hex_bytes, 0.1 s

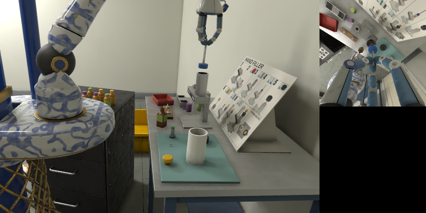R 170 89 929, 0 100 0, 21 0 -98, 3, tips 0 -9 146, 9 5 146, -8 4 146. Base. Camera 1234, 2 35 94, 100 -5 0

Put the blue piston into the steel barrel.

8497AC83C7B0787800FFF800800800800800800800800800800800800
